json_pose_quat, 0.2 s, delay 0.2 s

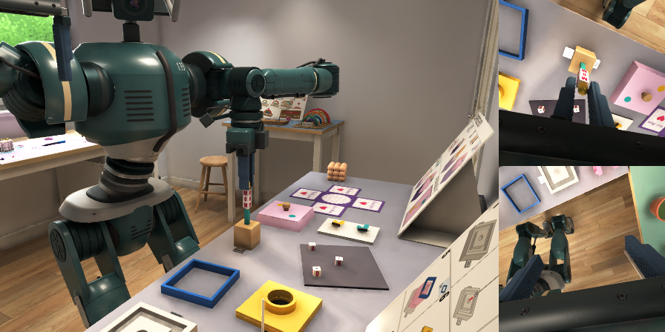R 254 -330 1195, 0 0 -100, 0 -100 0, 110. L 318 59 967, 1 0 -100, -32 95 0, 18. Base. Camera 780 -523 1199, -59 76 -26, 79 62 0
{"right": {"position": [0.254, -0.330, 1.195], "rotation": [0.000, -1.000, 0.000, 0.000], "gripper": 0.110}, "left": {"position": [0.318, 0.059, 0.967], "rotation": [0.003, -0.160, 0.987, -0.001], "gripper": 0.018}, "base": [0.000, 0.000, 0.000]}

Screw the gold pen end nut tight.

{"left": {"rotation": [0.004, -0.601, 0.799, -0.003]}}
